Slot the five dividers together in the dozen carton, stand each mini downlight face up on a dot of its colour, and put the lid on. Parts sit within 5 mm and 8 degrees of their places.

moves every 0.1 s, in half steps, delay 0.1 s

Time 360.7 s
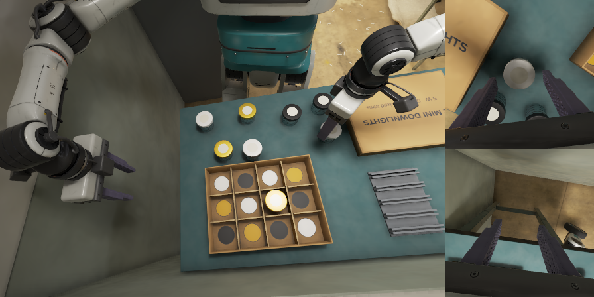C566 R416625279500600500491500600063e398566352 L555641320500600500430500429080e626551327

L504484496
L510468490
L518448484
L522430480e523482534
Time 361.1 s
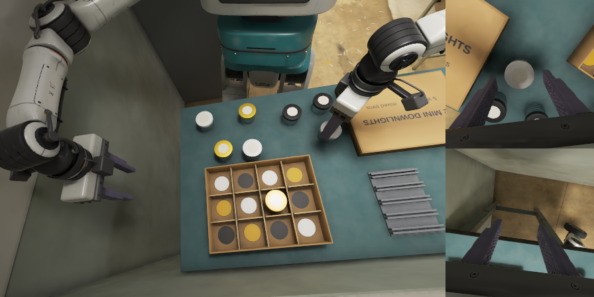C566 R416625279500600500491500600063e398566352 L556636318500600500430500429080e628550329

L526414474e521480536
L530406471e519484534
L528412474
L524424478
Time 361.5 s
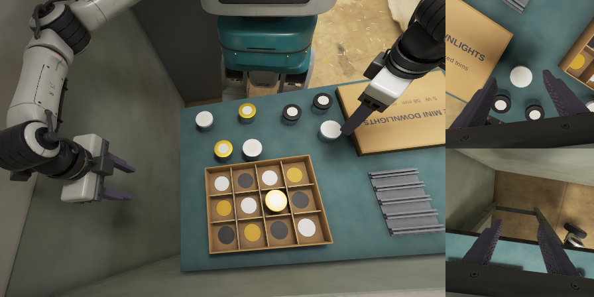C566 R416625279500600500491500600063e398566352 L562617313499600500430499429080e633547337

L518444484
L512464488
L506482494
hold
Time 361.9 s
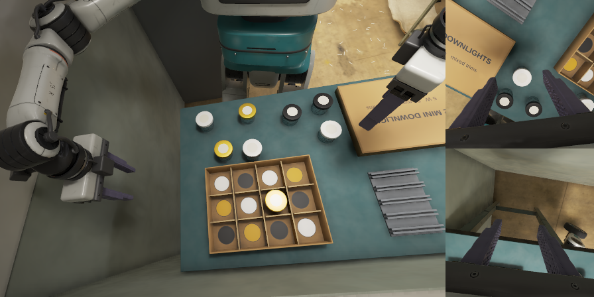C566 R416625279500600500491500600063e398566352 L566606309499600500430500429080e634546340

hold
hold
L494516504
L488534512
L480554520
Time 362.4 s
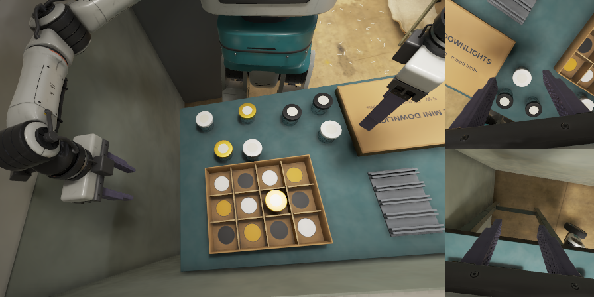C566 R416625279500600500491500600063e398566352 L565607310500600500430500429080e634545339

L472570526e488502482
L469584531e482502474
L467592533e477508466
L472586526
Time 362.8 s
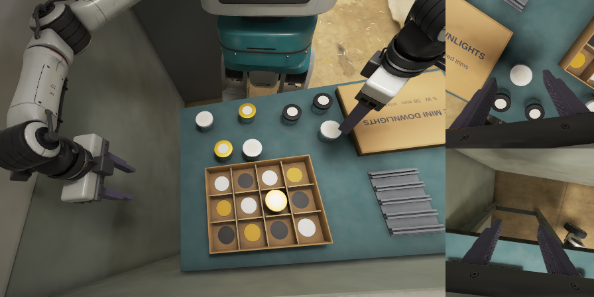C566 R416625279500600500491500600063e398566351 L560622315501600500430500429080e631546335

L480574520
L490556512
L496538506
L498520500
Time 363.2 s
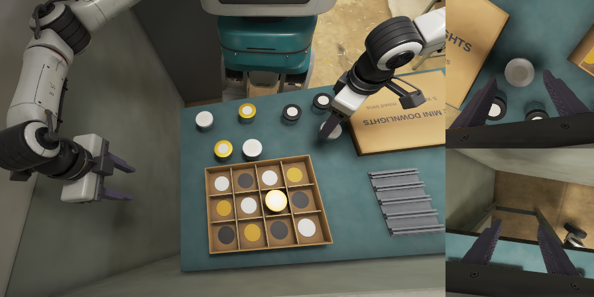C566 R416625279500600500491500600063e398566351 L555638320500600500430500429080e627550328

L498506500500502500500
L500500500
hold
L502496498
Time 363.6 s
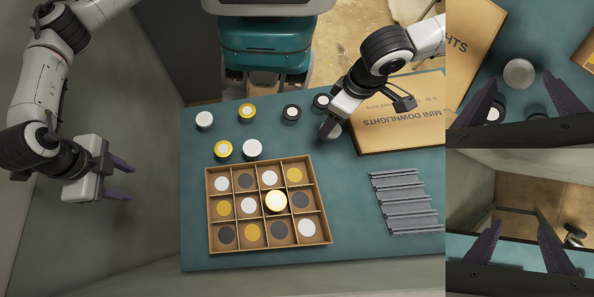C566 R416625279500600500491500600063e398566351 L555641320500600500429500429080e626551327

L504484496
L508468490
L516448484
L522430478
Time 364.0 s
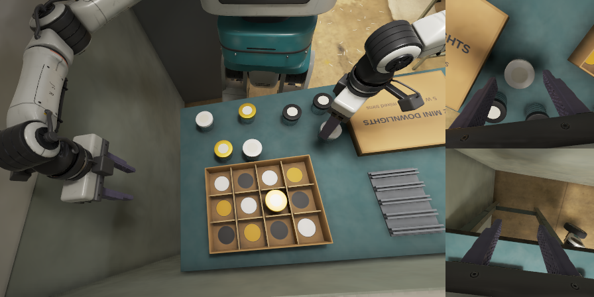C566 R416625279500600500491500600063e398566351 L556637319500600500429500429080e628550329

L528414474
L530406471
L528412474
L524426478
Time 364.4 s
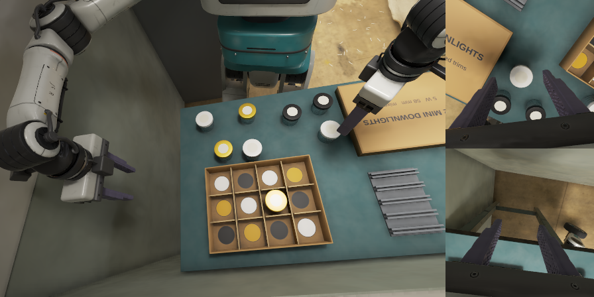C566 R416625279500600500491500600063e398566351 L561619313500600500429500429080e633548337

L516444482
L510464488
L506482494
hold
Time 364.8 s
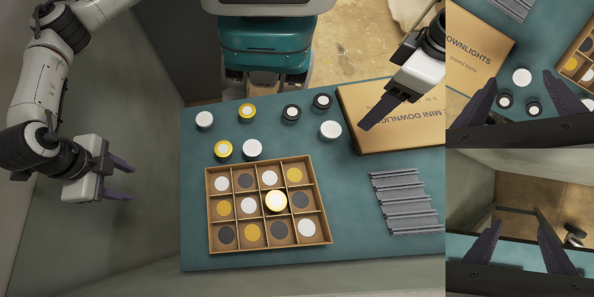C566 R416625279500600500491500600063e398566352 L565606310500600500429500429080e634547339

hold
hold
L494516506e500496500
L488534512e498500496
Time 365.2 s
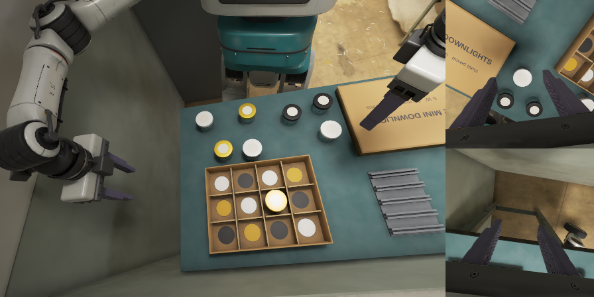C566 R416625279500600500491500600063e398566352 L565606309500600500429500429080e634546339

L478552520e494504488
L472570526e490506482
L469584531e486508474
L469592533e477512466
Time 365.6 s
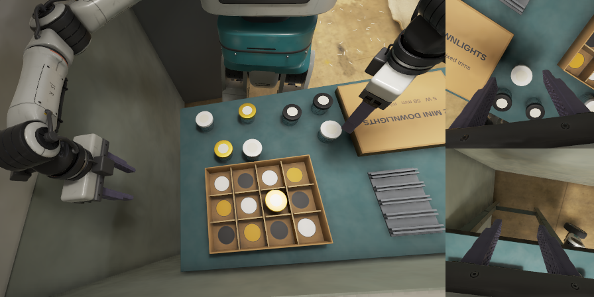C566 R416625279500600500491500600063e398566352 L561619314501600500429501429080e632547336

L474586526e477514466
L480574518500498502500
L488556510
L494538506
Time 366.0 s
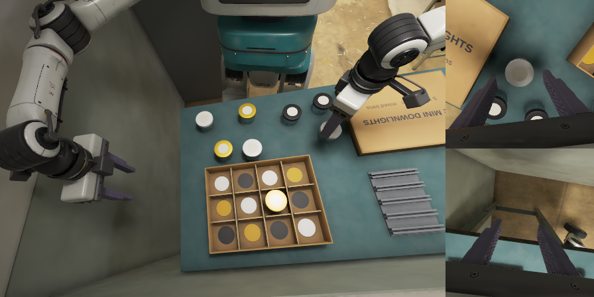C566 R416625279500600500491500600063e398566351 L555637319500600500430501429080e627549329

L498520502
hold
hold
hold
L504484496
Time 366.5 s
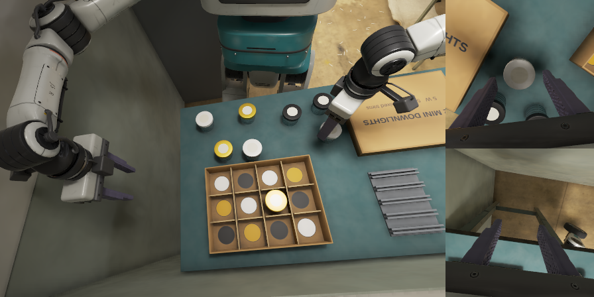C566 R416625279500600500491500600063e398566352 L555641320500600500430500429080e626552327

L510466490
L516446484
L522430480
L528414474e521482536
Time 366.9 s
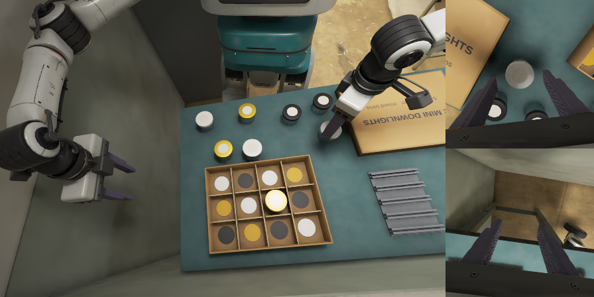C566 R416625279500600500491500600063e398566352 L557634318500600500430500429080e629550331

L529406469e519480534
L526412472e512484524
L524426478e506486516
L518444484
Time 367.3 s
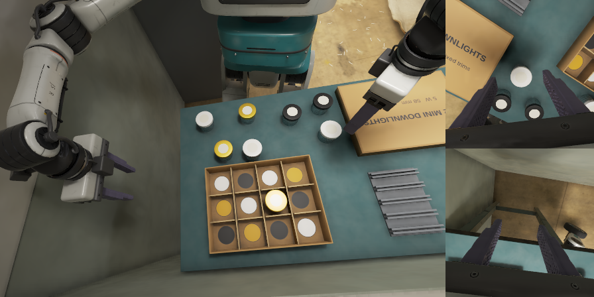C566 R416625279500600500491500600063e398566352 L563615312499600500430500429080e634547338

L512462488
L506482494
hold
hold
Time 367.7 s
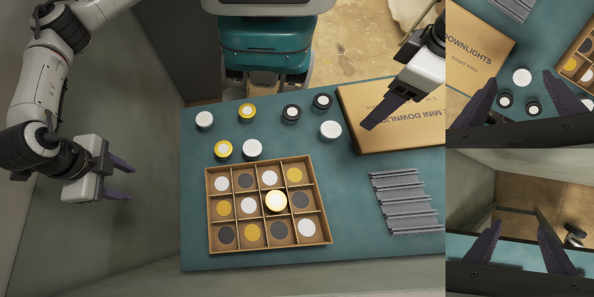C566 R416625279500600500491500600063e398566352 L566606309500600500430500429080e634546339

L494516506
L486534512
L480554520
L472570526
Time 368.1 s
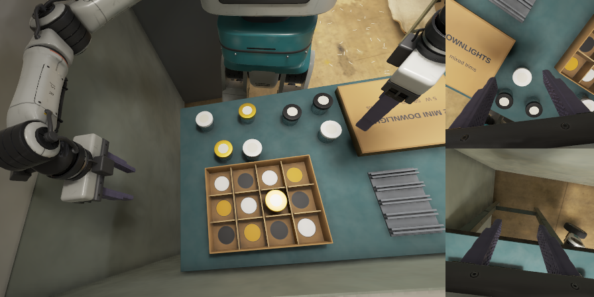C566 R416625279500600500491500600063e398566352 L564609311500600500430500429080e634546339

L469584531e484506474
L469592533e477506468
L474586526
L480574518
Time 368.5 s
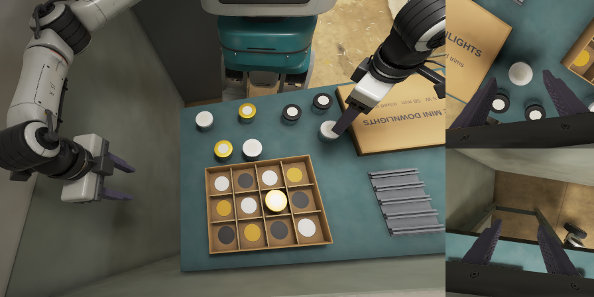C566 R416625279500600500491500600063e398566351 L558627317501600500430501429080e630548333

L488556510498500502500
L494538506
L498518502
L500506500
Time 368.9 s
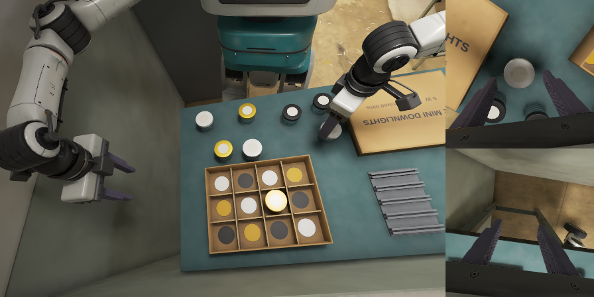C566 R416625279500600500491500600063e398566351 L555640320500600500430500429080e627551327

hold
hold
L506484496
L510466490
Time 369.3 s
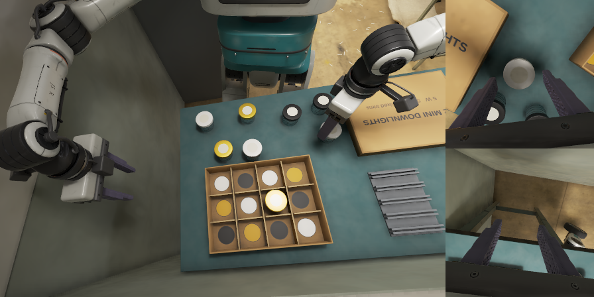C566 R416625279500600500491500600063e398566351 L555640320500600500430500429080e627552327

L516446484
L522430478e519480532
L528414474
L530406471
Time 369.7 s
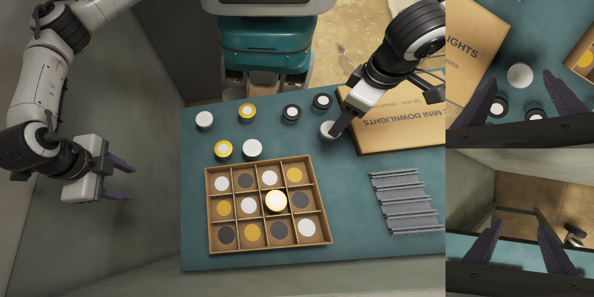C566 R416625279500600500491500600063e398566352 L559627316500600499430499429080e631549333

L528412474
L524426478
L516446484
L510464490
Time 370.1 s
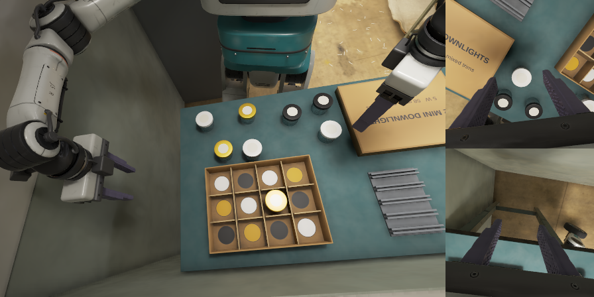C566 R416625279500600500491500600063e398566352 L564609310499600500430499429080e634547339

L506482494
hold
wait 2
L500500500
L498502500
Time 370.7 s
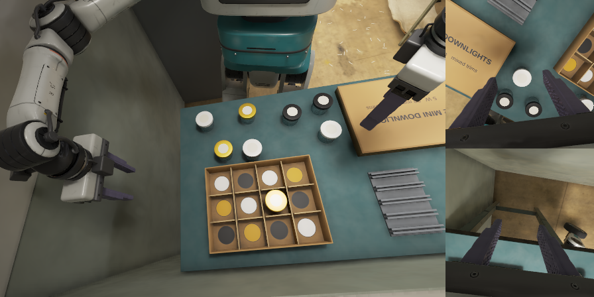C566 R416625279500600500491500600063e398566352 L566606309500600500430500429080e634546339

L494514506
L488532512e496498496
L480552520e492498490
L472570526
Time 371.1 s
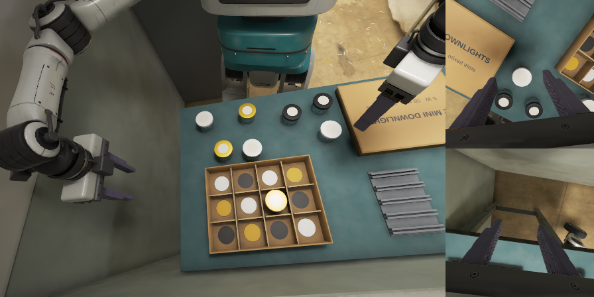C566 R416625279500600500491500600063e398566352 L564611311500600500430500429080e634546339

L469584531
L469592533
L472586526500502500500
L480574518e475510468
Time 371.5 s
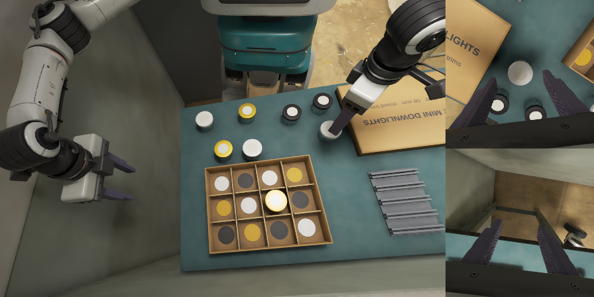C566 R416625279500600500491500600063e398566352 L557630318501600500430500429080e630548333

L488556510e484508478
L496538506
L500520502
L500506500
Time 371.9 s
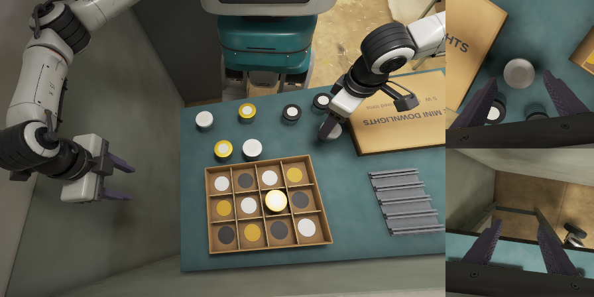C566 R416625279500600500491500600063e398566352 L555641320501600500429500429080e626550327

hold
hold
hold
L504484496
L510466490
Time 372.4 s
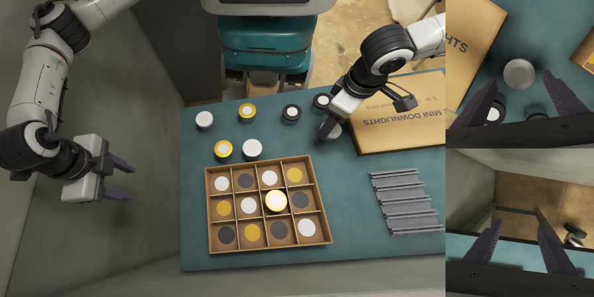C566 R416625279500600500491500600063e398566352 L555640320500600500429500429080e626551327

L516448484
L522430480
L526414474
L529406469e519482534
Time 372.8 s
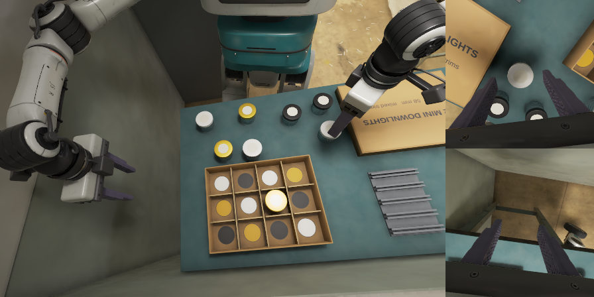C566 R416625279500600500491500600063e398566352 L559627316500600499429500429080e631549333

L528412474e510480526
L524424478e506484518
L518444484
L512464488
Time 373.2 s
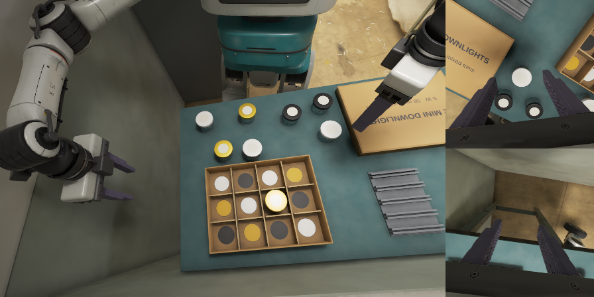C566 R416625279500600500491500600063e398566352 L564609310500600499429499429080e634546339

L506482494
hold
hold
hold
L494516504
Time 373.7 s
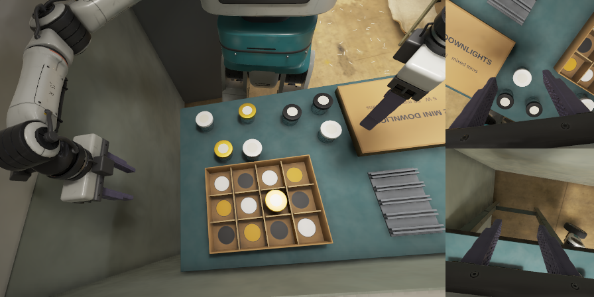C566 R416625279500600500491500600063e398566352 L566606309500600500429500429080e634545340

L486534512
L480554520
L474570526
L469584531e484506474
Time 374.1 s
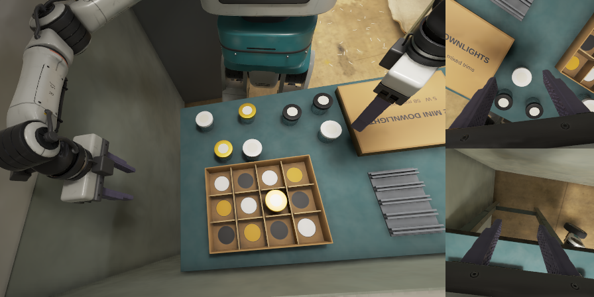C566 R416625279500600500491500600063e398566351 L563613312500600500429500429080e633546338

L467592533502498502500e475508466
L472586526e477512466
L482574520e477516470
L490556512
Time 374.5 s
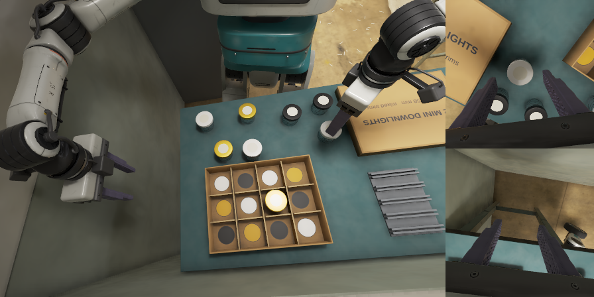C566 R416625279500600500491500600063e398566351 L556632318500600501430501429080e628548331

L494538506
L498520502
hold
hold
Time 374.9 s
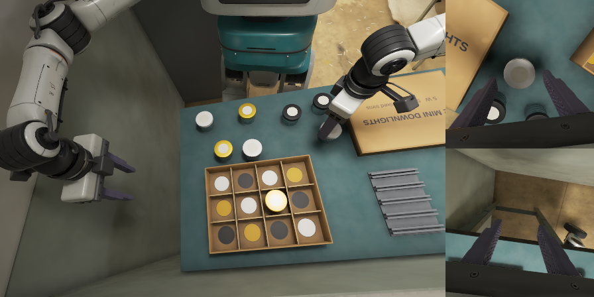C566 R416625279500600500491500600063e398566351 L555641320500600501430500429080e626551327

hold
L506484494
L510466490
L516446484
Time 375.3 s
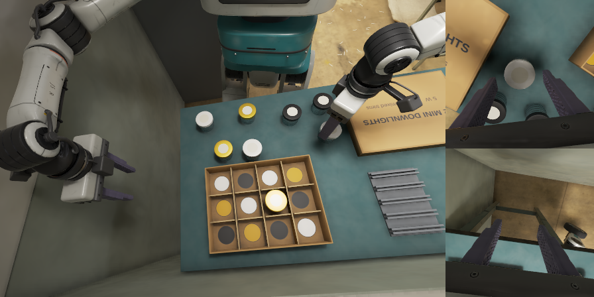C566 R416625279500600500491500600063e398566352 L556638319500600500430500429080e627551328

L522430478
L526414474e523482536
L530406471e515480532
L528412474500500498500e512484524
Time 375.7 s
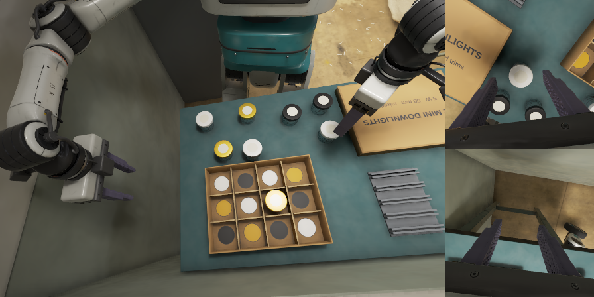C566 R416625279500600500491500600063e398566352 L561622314499600500430500429080e632548335

L524426476e506486516
L518446482
L512464488
L506482494
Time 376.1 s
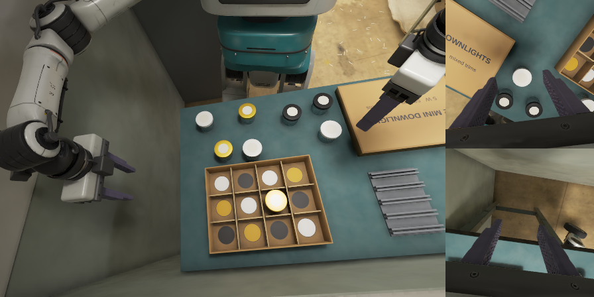C566 R416625279500600500491500600063e398566352 L565607310500600500430500429080e634545339

hold
L500500500
hold
L500502502
L494516506
L488532512
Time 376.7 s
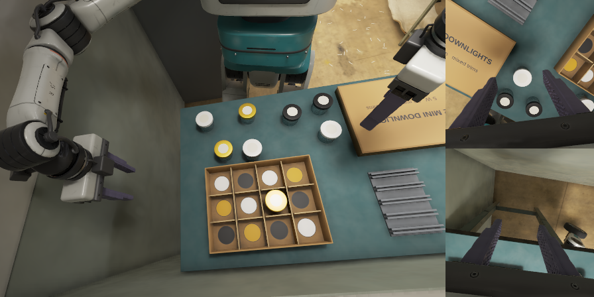C566 R416625279500600500491500600063e398566351 L566606309500600500430500429080e634545340

L480552518
L472570526
L469586531e486506474
L469592533e477506468
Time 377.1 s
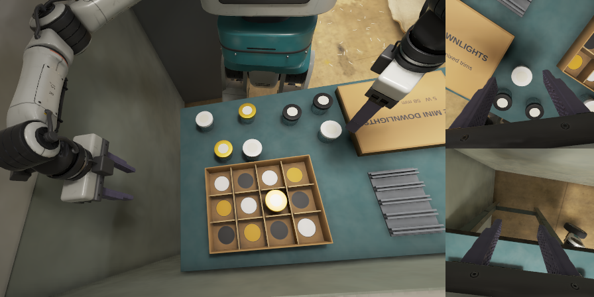C566 R416625279500600500491500600063e398566351 L561617313501600500430501429080e632546336

L472584526e477510466
L480574518e477516468
L488556510
L494538506
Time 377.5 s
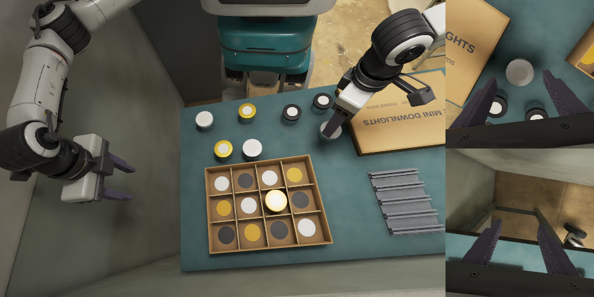C566 R416625279500600500491500600063e398566351 L556635319501600500430501429080e627548329

L498520502e504516496
hold
hold
hold
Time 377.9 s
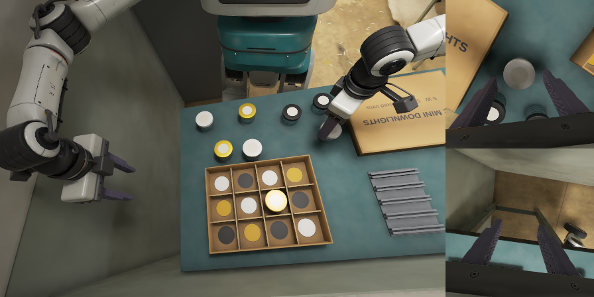C566 R416625279500600500491500600063e398566351 L555641320500600500430500429080e626551327

L504484496
L510466490
L518446484
L522430478
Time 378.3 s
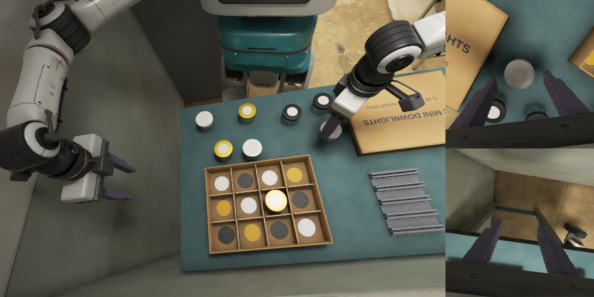C566 R416625279500600500491500600063e398566352 L556637319500600500430500429080e628551329

L526416474
L530406471
L528412474e512480526
L524424478
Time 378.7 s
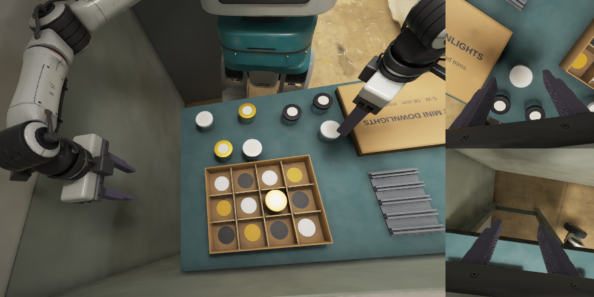C566 R416625279500600500491500600063e398566352 L561619313500600500430500429080e633549336

L518444482
L512464488
L506482494
hold
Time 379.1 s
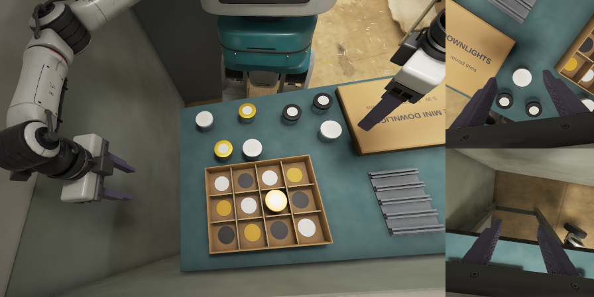C566 R416625279500600500491500600063e398566352 L565606310500600500430500429080e634546339

L500500500498500500500
hold
hold
L494516504
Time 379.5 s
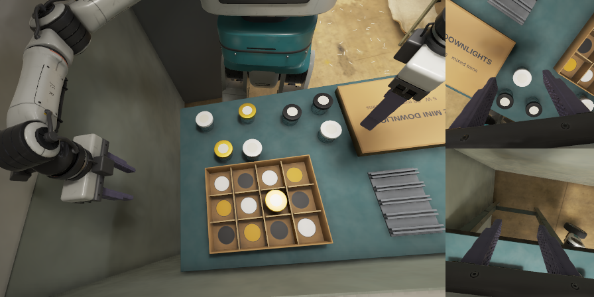C566 R416625279500600500491500600063e398566352 L566606309500600500430500429080e634546340

L486534512
L478554520
L472570526
L469586531e482504474
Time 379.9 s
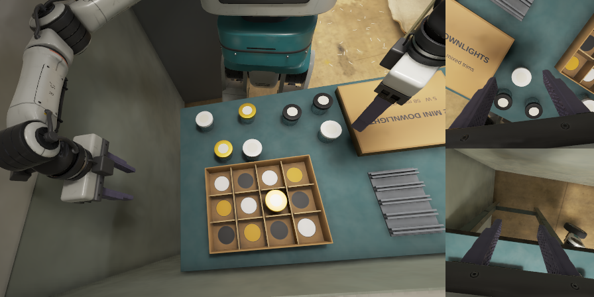C566 R416625279500600500491500600063e398566352 L563613312500600500430500429080e633547338

L469592533
L474584526
L480574520
L488556512
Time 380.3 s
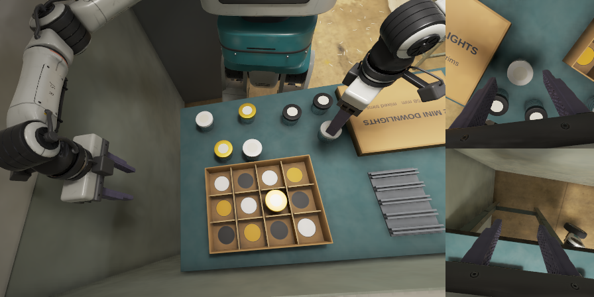C566 R416625279500600500491500600063e398566352 L557632318500600500430500429080e629549331

L494538506
L498520502
hold
hold
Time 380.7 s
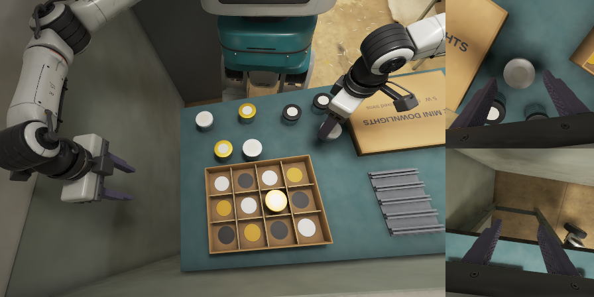C566 R416625279500600500491500600063e398566351 L555641320500600500430500429080e627552327

hold
hold
L506486494
L510468490
L516446484e516482526
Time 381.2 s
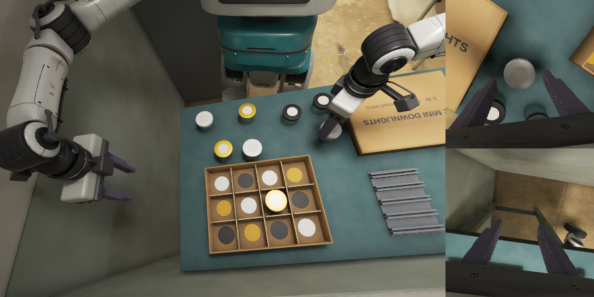C566 R416625279500600500491500600063e398566352 L555640319500600499430500429080e627552328

L522430478e521480532
L526414474e521486534
L530406471e517486532
L528412474e512484526
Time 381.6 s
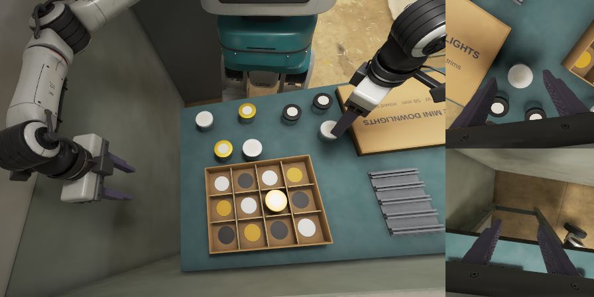C566 R416625279500600500491500600063e398566352 L560625315500600499430499429080e632549335

L524424478
L518444484502500498500
L512464488
L506482494
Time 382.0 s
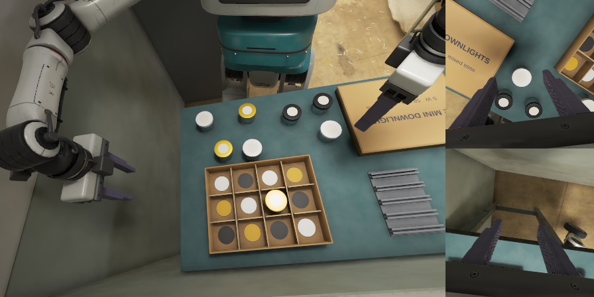C566 R416625279500600500491500600063e398566352 L565608310500600500430500429080e634546339

hold
hold
hold
L494516506
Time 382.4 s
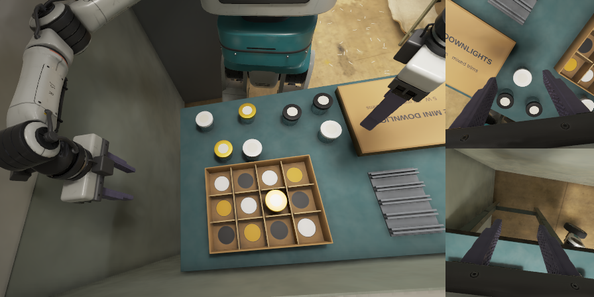C566 R416625279500600500491500600063e398566352 L566606309500600500430500429080e634545339

L486534512
L478554520
L472570526
L469584531e486504476
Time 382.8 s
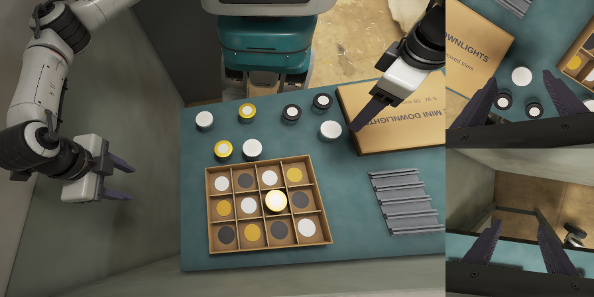C566 R416625279500600500491500600063e398566352 L562615313500600500430501429080e633546337

L469592533
L474586526
L480574518
L488556510
